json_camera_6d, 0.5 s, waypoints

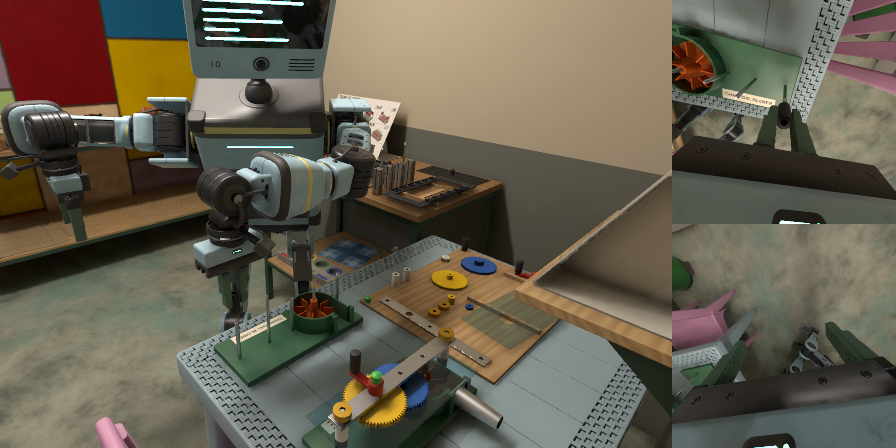R -569 5 900, -2 92 39, -65 -31 69, 110. L -187 135 761, -3 91 42, -73 27 -63, 18. Base. Camera 1308, 2 -92 -40
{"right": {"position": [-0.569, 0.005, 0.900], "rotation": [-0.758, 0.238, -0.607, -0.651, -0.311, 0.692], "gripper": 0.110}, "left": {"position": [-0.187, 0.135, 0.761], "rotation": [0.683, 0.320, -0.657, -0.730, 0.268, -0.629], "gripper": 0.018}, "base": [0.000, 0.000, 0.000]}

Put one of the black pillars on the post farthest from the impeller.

{"right": {"position": [-0.568, 0.005, 0.900], "rotation": [-0.758, 0.238, -0.607, -0.651, -0.311, 0.692], "gripper": 0.110}, "left": {"position": [-0.187, 0.144, 0.764], "rotation": [0.682, 0.319, -0.658, -0.731, 0.262, -0.630], "gripper": 0.010}, "base": [0.000, 0.000, 0.000]}
